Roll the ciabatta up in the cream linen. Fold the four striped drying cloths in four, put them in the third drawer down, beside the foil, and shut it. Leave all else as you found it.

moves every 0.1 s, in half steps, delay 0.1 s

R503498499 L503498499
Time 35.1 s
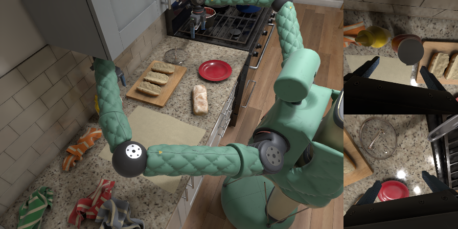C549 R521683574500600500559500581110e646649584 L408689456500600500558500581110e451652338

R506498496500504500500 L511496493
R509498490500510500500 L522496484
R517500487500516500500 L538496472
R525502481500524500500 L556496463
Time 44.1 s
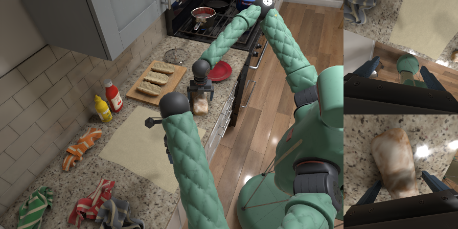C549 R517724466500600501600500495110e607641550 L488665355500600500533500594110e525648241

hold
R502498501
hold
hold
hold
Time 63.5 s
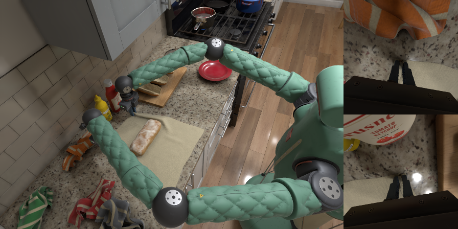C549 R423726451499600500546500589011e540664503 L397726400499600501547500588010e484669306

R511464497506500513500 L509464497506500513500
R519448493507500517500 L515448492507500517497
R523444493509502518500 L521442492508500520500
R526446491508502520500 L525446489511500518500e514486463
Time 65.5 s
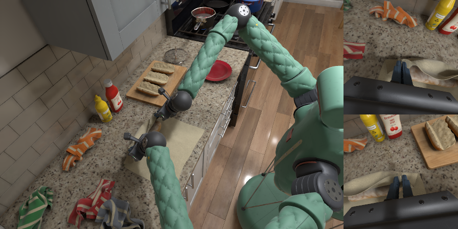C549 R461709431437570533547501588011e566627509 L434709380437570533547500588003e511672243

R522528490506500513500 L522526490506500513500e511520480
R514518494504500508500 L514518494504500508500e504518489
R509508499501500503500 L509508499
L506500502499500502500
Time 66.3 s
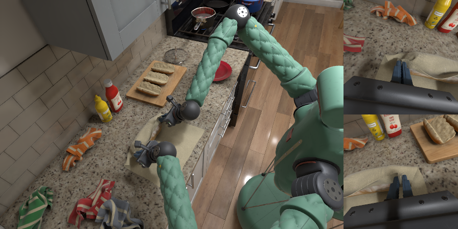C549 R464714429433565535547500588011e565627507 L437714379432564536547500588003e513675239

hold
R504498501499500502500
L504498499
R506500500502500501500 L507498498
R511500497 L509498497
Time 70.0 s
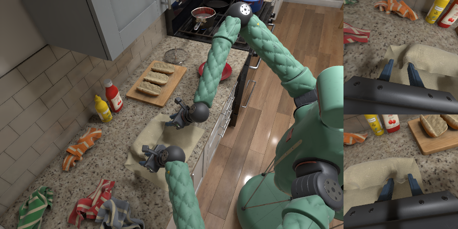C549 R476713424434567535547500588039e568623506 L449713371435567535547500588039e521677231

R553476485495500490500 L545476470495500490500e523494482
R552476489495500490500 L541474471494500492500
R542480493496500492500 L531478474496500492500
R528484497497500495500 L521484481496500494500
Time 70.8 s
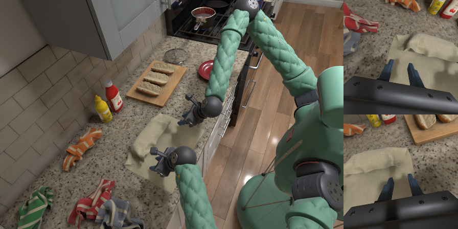C549 R490707420441574532547500588039e573620509 L459707363441574531547500588039e527677225

hold
R513496498498500499508 L510496495501500498508
R523498495497500497500 L519496487499500497500
R535500490497500495500 L529498476497500495500
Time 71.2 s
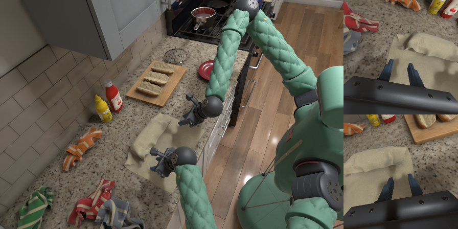C549 R492707419442575531547500588047e574620509 L461707361442575531547500588047e528678224

R544502487497500495500e497498495 L535502469497500495500
R549506484496500494500e499498496 L538506466498500493500
R549508486496500494500 L538508468496500492500
R544512489496500492500 L534510471496500492500
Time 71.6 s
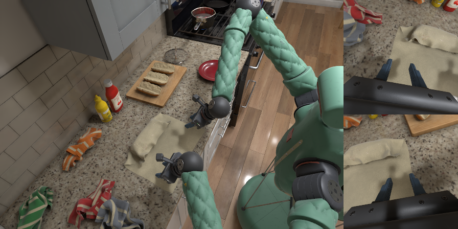C549 R502709416445578529547501588047e575618509 L469709354445578530547499588047e534682218

R537512491496500492500 L530512478496500494500
R532514491496502492500 L526514479496500492500
R528516492496500492500 L523514482496500492500
R521518492496500492500 L517516487496500494500
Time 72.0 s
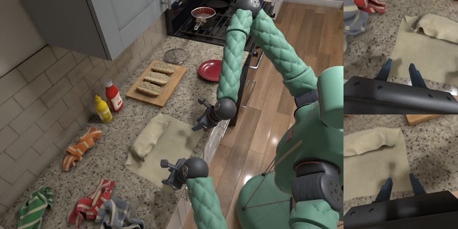C549 R508712414449582527547500588047e574620510 L474712349449582528547499588047e538685215

R518518497496500494500 L515518492496500494500e503500499
R511520499497500497500 L509520497497500495500
R506526500e480512491 L506522500
R504530499 L504530501
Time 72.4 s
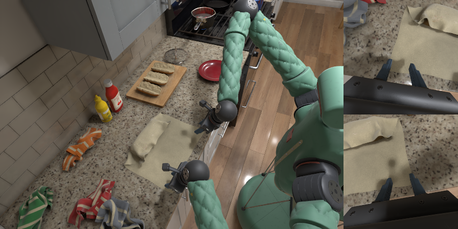C549 R510718413452584525547501588047e572622510 L476718348452584526547500588047e539686214

R503530499 L502532501
R502526501 L502526501
R503518503500500500500 L504516501
R504508501 L504506501
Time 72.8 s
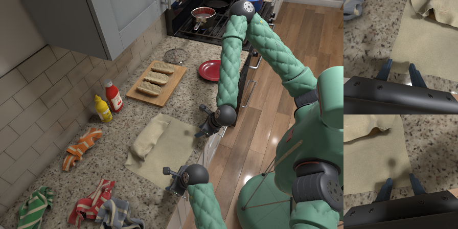C549 R510724413452584525547501588047e569624509 L476724348452584526547499588047e539688214

R504500501
hold
hold
R502498501 L504496501
R507500498 L508500501
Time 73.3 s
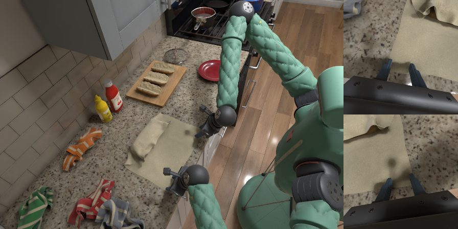C549 R510724413452584525547501588047e569625509 L476724347452584526547499588047e539688214

R510504495 L515502500
R508504494 L512502502
R504502499 L506502502
R504502501 L502502501
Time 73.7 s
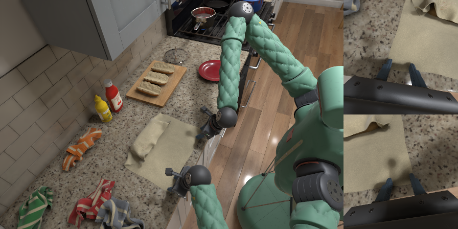C549 R511725412452584525547500588047e568625508 L477725347452584526547500588047e540689213

R503504503 L502502501
hold
hold
R502504501500500500493 L501502503501500498493
R499502496 L504502508
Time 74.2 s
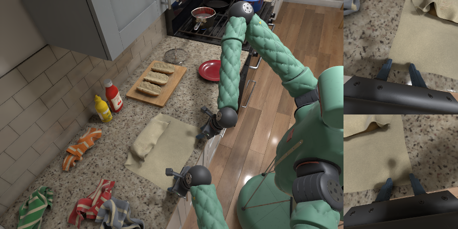C549 R512725412451584525547500588047e567625508 L477725347452584526547500588047e540689213

R497502491498500499493 L507502511
R495502490498500499493 L508502513
R495502490500500500493 L508502515
R495502490500500500493 L508502515
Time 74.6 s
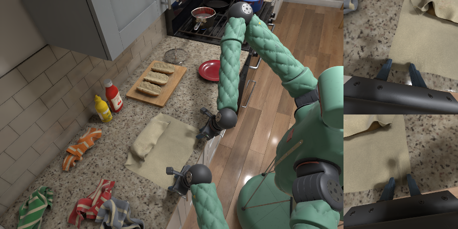C549 R511725410452584525547500588029e566625506 L478725349452584526547499588047e538688215

R497502491498500499493 L506502513500500500493
R499502496498500499493 L506500508
R501502498500500500493 L504500506501500498493
R502502501500500500493
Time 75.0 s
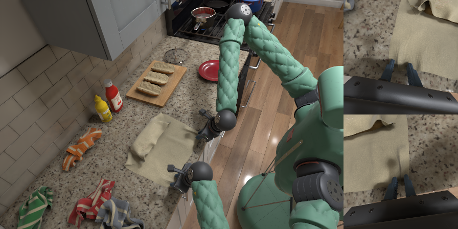C549 R510725408452584525547500588016e565625504 L479725351452584526547500588027e537687216

R502502501500500500494 L502502501500500500493
R501500503500500500495
L503500503500500500493
R502502501498500499497
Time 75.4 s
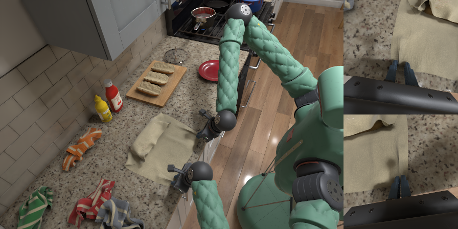C549 R510725408452584526547500588005e565625504 L479725351452584526547499588014e537687216

L502502501498500499495
hold
L501500503500502500497
hold
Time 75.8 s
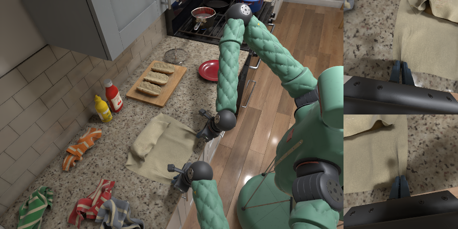C549 R510725408452584525547501588003e565625505 L479725351452584526547500588003e537687216

L502500501500500500497
R501500503
R501490504499500497500 L499490504499500497500
R498476506499500496500 L496474505497500495500
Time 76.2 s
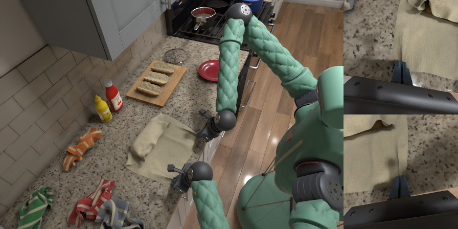C549 R509725408452584525547501588003e565625505 L479725351452584526547499588002e536687216

R491456508498500493500 L491456508496500492500
R486442510497500491500 L489442509494500492500
R483438513495500490500 L483436513492500491500
R478436516493500489500e517500520 L478436516493498489500e470456535
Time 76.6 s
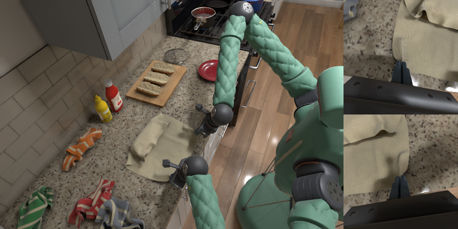C549 R507715410457587523547499588003e570624510 L476715353457587523547500588002e532680221

R474438517494500487500 L472438516493498489500e467456538
R469440517495500488500 L469438517493500489500e466458540
R462442519495500488500 L464442522494500487500e465454543
R461448523494500487500 L459446523494500487500e463456549
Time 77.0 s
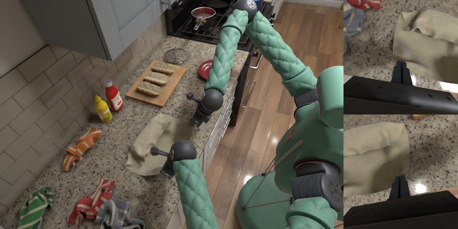C549 R500702413466592519547499588003e573624514 L470702356465592518547500589002e525670229

R458454526492500487500 L457452524494500487500
R456462526494500487500 L458460526494500487500
R452464526494500487500 L454464527492500487500
R449466528492500487500 L449466528492500487500
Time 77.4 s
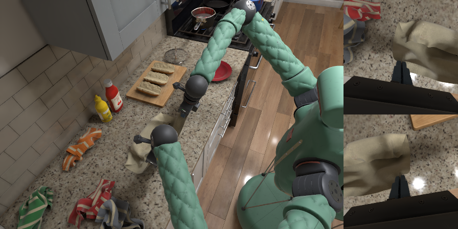C549 R490693419475596514547499588003e572628517 L460693362475596514547499588002e517662241

R448468532492500485500 L446468531492500487500
R445470533492500485500e471524491 L445470533492500487500e457468575
R444478530492500487500e469524486 L445476533492500487500e458472573
R446482531494500487500 L446480531492500487500e457480576
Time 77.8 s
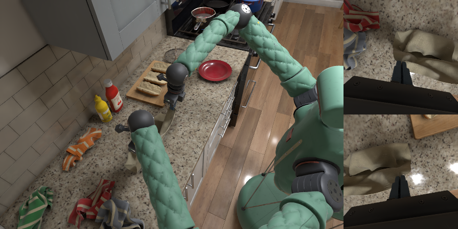C549 R477687426487599507547500588003e568632516 L447687368486599507547500588002e509655255

R443488532492500485500 L444488530492500485500e455486582
R443496532492500485500 L444496530492500485500e457492583
R443506532492500485500 L443506532490500484500e455498588
R443510532491500482500 L443510532490500484500e453500594
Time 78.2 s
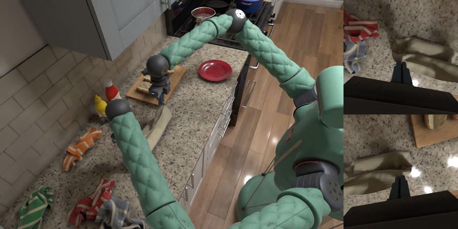C549 R464686432498600501546500589003e561638514 L434686375498600501547500588002e501652271

R443518532491500482500 L443516532490500484500
R446522531492500485500 L446522531490500484500
R453526529492500485500 L451524528490500484500
R457530524493500483500 L456526526490500484500
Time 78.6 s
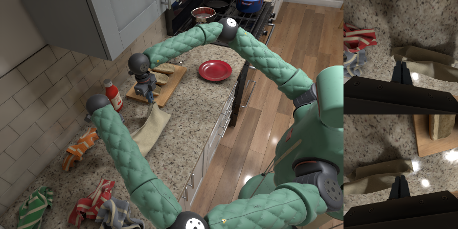C549 R452690439512599494546500589003e552647509 L421691382512599494547500588002e493653289

R459538525492500485500 L459536525490500484500e466526594
R461546523492500487500 L462546521492500487500
R465554523492500485500 L466554521492500487500
R474560517494500486500e455558463 L474560517492500487500
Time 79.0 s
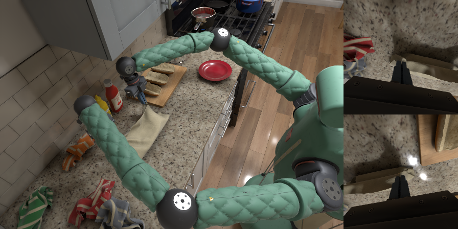C549 R442700444524596488546500589003e543658504 L412700387524596488547500588002e487659305

R484562510494500487500e462556469 L484562512494500487500
R494558506495500490500 L494560506493500489500
R499562502495500490500 L499560502493500489500e482546551
R501560503495500490500 L501558503494500492500
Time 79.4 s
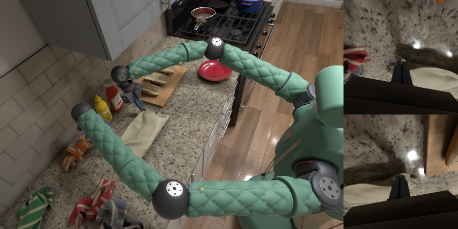C549 R438714446533593483546500589003e539667502 L408714389533593482547500588002e484666313

R503550503496500492500 L502546501496500494500
R504532501 L504530501497500495500
R504512501499500497500 L504514501
hold
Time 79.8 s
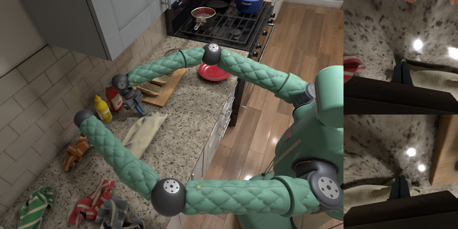C549 R438724446537591481546500589003e537673502 L408724389538590480547500588002e482670314

hold
hold
R502500501
hold
